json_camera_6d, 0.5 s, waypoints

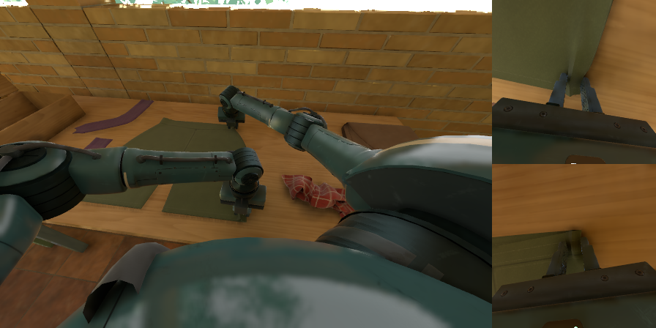R -62 -180 779, -3 27 96, 100 3 3, 24. L -12 142 493, -5 66 75, 99 13 -5, 24. Base. Head -30 48. Camera 476, 0 -67 -74
{"right": {"position": [-0.062, -0.180, 0.779], "rotation": [0.023, -0.964, 0.266, 0.999, 0.031, 0.026], "gripper": 0.024}, "left": {"position": [-0.012, 0.142, 0.493], "rotation": [0.134, -0.738, 0.661, 0.990, 0.134, -0.050], "gripper": 0.024}, "base": [0.000, 0.000, 0.000], "head": [-0.525, 0.838]}

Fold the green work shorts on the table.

{"right": {"position": [-0.069, -0.179, 0.782], "rotation": [0.025, -0.962, 0.273, 0.999, 0.032, 0.022], "gripper": 0.012}, "left": {"position": [-0.020, 0.142, 0.495], "rotation": [0.120, -0.741, 0.661, 0.991, 0.124, -0.041], "gripper": 0.012}, "base": [0.000, 0.000, 0.000], "head": [-0.522, 0.839]}
